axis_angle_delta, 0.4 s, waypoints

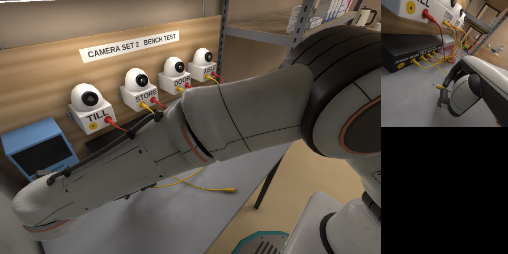R 594 285 846, 16 -17 -97, 24 -95 20, 0, tips 25 52 154, 26 78 156, 9 64 89, -14 61 79, -31 59 72. Base. Camera 240 401 1344, 55 -55 -63, -71 -71 0

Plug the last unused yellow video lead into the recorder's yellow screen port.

position: 7.0 1.4 -2.6; rotation: 0.10 -0.89 -0.45 17.6; thumb: 0.3 2.5 -1.4; index: 0.5 -2.3 -1.5; middle: 0.0 -0.1 0.0; ring: 0.0 0.0 0.0; little: 0.1 0.1 0.0
base: 0.0 0.0 0.0
